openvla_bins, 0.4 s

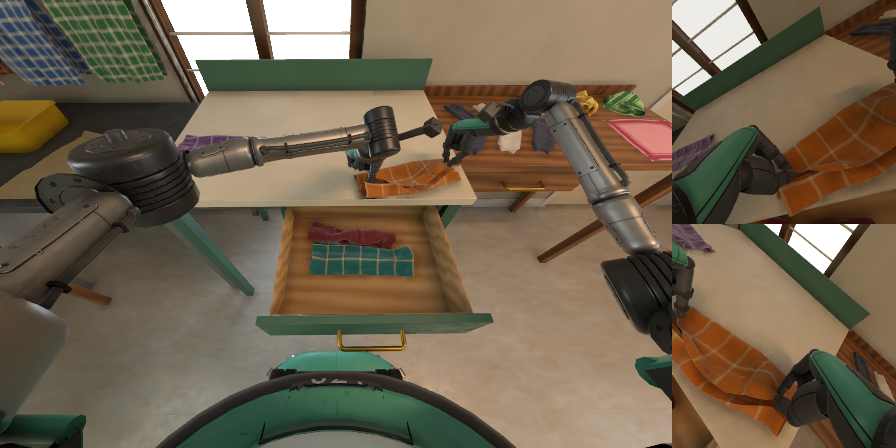R 302 -169 597, -9 65 75, -35 -73 59, 0, tips 16 39 123, 17 53 123, 6 45 63, -10 43 56, -22 42 51. L 90 -124 579, 12 55 83, 20 80 -56, 0, tips 13 -41 125, 16 -53 126, 6 -44 70, -10 -40 62, -21 -40 56. Base. Head 0 48. Camera 1294, 0 -58 -82

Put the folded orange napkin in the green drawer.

128 126 126 130 129 129 0 128 128 128 128 128 128 128 128 128 128 128 128 128 128 128 128 126 126 129 129 129 0 128 128 128 128 128 128 128 128 125 128 128 126 128 128 126 128 128 128 128 128
